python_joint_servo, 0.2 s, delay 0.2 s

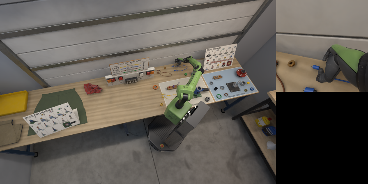R joints -46 100 54 41 151, 445 -636 41, 25 54 -81, 81 -57 -13, 17, tips 17 24 107, 17 69 107, 6 44 75, -10 40 66. Torso joints 551. Base. Camera -13 606 1600, 31 -34 -89, -74 -68 0
arm.servo_j([-0.796, 1.742, 0.949, 0.710, 2.633])
arm.gripper.move(0.017)
arm.move_thumb(0.017, 0.024, 0.107)
arm.move_index(0.017, 0.069, 0.107)
arm.move_middle(0.006, 0.044, 0.075)
arm.move_ring(-0.010, 0.040, 0.066)
torso.move(0.551)
base.move(0.000, 0.000, 0.000)

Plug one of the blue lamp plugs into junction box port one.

arm.servo_j([-0.943, 1.872, 0.990, 0.638, 2.755])
torso.move(0.549)
